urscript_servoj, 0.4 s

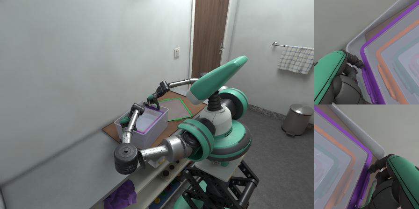R joints 107 32 -88 103 63 -77 61, 560 -25 150, 1 -4 -100, 98 20 0, 54, tips 12 0 125, 14 93 126, 6 45 63, -10 43 56, -22 42 51. L joints 120 70 -101 125 65 -79 68, 503 249 146, -1 2 -100, -98 -20 0, 54, tips 13 0 125, 13 -94 126, 7 -45 63, -10 -43 55, -22 -41 50. Torso joints 196. Base. Camera -248 710 866, 61 -59 -54, -72 -69 -6
servoj([1.8749, 0.5638, -1.5445, 1.7958, 1.1055, -1.3438, 1.0731]) # right
rq_move(111) # right
set_thumb([0.012, 0.000, 0.125]) # right
set_index([0.014, 0.093, 0.126]) # right
set_middle([0.006, 0.045, 0.063]) # right
set_ring([-0.010, 0.043, 0.056]) # right
set_little([-0.022, 0.042, 0.051]) # right
servoj([2.0867, 1.2291, -1.7597, 2.1816, 1.1289, -1.3707, 1.1925]) # left
rq_move(111) # left
set_thumb([0.013, 0.000, 0.125]) # left
set_index([0.013, -0.094, 0.126]) # left
set_middle([0.007, -0.045, 0.063]) # left
set_ring([-0.010, -0.043, 0.055]) # left
set_little([-0.022, -0.041, 0.050]) # left
set_torso([0.196])
set_base([0.000, 0.000, 0.0000])

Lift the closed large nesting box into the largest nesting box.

servoj([1.8750, 0.5630, -1.5435, 1.7970, 1.1078, -1.3405, 1.0688]) # right
rq_move(106) # right
set_thumb([0.012, -0.002, 0.125]) # right
set_index([0.014, 0.096, 0.126]) # right
set_ring([-0.010, 0.044, 0.055]) # right
servoj([2.0866, 1.2258, -1.7596, 2.1819, 1.1287, -1.3701, 1.1953]) # left
rq_move(103) # left
set_thumb([0.013, 0.002, 0.124]) # left
set_index([0.013, -0.096, 0.126]) # left
set_ring([-0.011, -0.042, 0.056]) # left
set_base([0.000, 0.000, -0.0003])
